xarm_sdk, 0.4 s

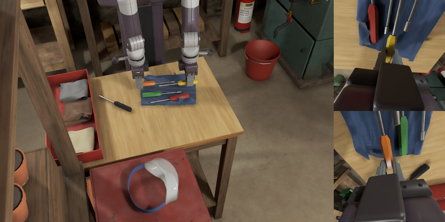R 437 -109 843, -1 0 -100, 99 -12 -1, 22. L 488 103 852, 0 0 -100, -100 8 0, 22. Base. Camera 1555 -219 1874, -66 14 -74, 23 97 -3
right.set_servo_cartesian([437.2, -108.9, 843.3, -179.2, 0.2, 83.4])
right.set_gripper_position(195)
left.set_servo_cartesian([487.6, 103.5, 851.5, 179.8, 0.0, -94.8])
left.set_gripper_position(195)
base.move(0.0, 0.0, 0.0)

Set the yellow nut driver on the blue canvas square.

right.set_servo_cartesian([438.0, -99.2, 842.8, -179.0, 0.1, 81.6])
right.set_gripper_position(4)
left.set_servo_cartesian([505.6, 139.0, 869.6, 180.1, 0.1, -99.7])
left.set_gripper_position(2)
